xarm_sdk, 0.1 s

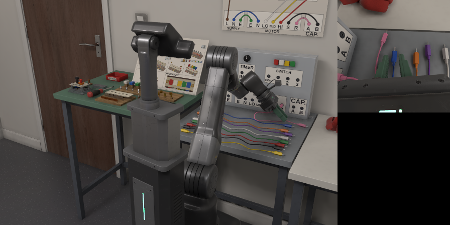R 649 -66 45, 21 -68 -71, -96 -29 0, 22. Base. Camera -792 -582 671, 71 59 -38, 63 -77 -2
arm.set_servo_cartesian([649.0, -66.5, 44.5, -179.8, -45.0, -73.0])
arm.set_gripper_position(169)
base.move(0.0, 0.0, 0.0)

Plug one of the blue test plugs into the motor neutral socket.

arm.set_servo_cartesian([651.4, -66.6, 44.3, -179.6, -45.2, -73.8])
base.move(0.2, 0.0, 0.0)
